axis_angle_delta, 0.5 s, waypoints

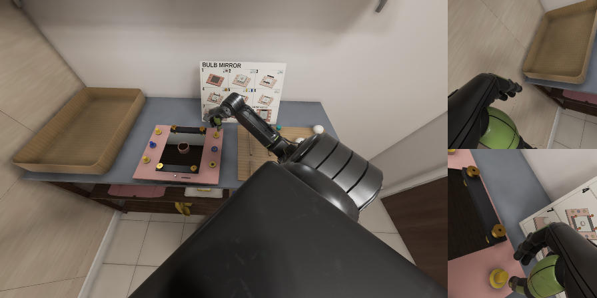R 472 -381 72, -1 1 -100, 98 -17 -1, 23, tips 14 27 126, 23 65 125, 7 65 126, -10 41 66, -22 39 59. L 445 272 449, -1 0 -100, -100 0 1, 96, tips 15 12 123, 21 -106 124, 4 -106 125, -13 -107 122, -28 -104 102. Base. Head -44 55. Camera 77 -51 618, 41 -40 -82, -69 -72 0

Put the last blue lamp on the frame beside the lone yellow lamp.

right position: -9.6 -5.7 2.1; rotation: -0.34 -0.82 0.46 0.5; gripper: 2.4; thumb: 0.1 0.0 -0.1; index: 0.0 0.2 0.0; middle: 0.0 0.2 0.0; ring: 0.0 0.0 0.0; little: 0.1 0.0 -0.1
left position: -0.3 0.1 0.1; rotation: -0.52 -0.85 0.13 0.1
base: 0.0 0.0 0.0
head: 0.1 0.0
